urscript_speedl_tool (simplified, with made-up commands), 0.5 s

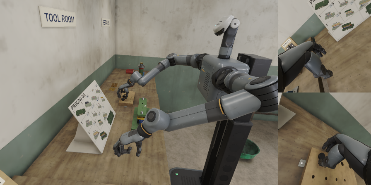R -104 567 1262, 0 100 0, -95 0 31, 39, tips 17 19 123, 26 74 125, 6 74 124, -13 40 67. L -15 520 560, 0 100 0, 100 0 -6, 65, tips 17 -6 123, 27 -87 125, 6 -87 125, -13 -40 66. Base. Camera 633, 2 38 92, 100 -6 0

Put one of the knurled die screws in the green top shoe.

right: speedl(in_tool([-0.001, 0.000, 0.029, 0.00, 0.00, 0.00]), a=5)
right: rq_move(151)
right: set_thumb([0.000, 0.000, 0.000])
right: set_index([0.000, 0.000, 0.000])
right: set_middle([0.000, 0.000, 0.000])
right: set_ring([0.000, 0.000, 0.000])
left: speedl(in_tool([0.000, 0.000, 0.000, 0.00, 0.00, 0.00]), a=5)
left: rq_move(82)
left: set_thumb([0.000, 0.000, 0.000])
left: set_index([0.000, 0.000, 0.000])
left: set_middle([0.000, 0.000, 0.000])
left: set_ring([0.000, 0.000, 0.000])
set_base([0.000, 0.000, 0.000])
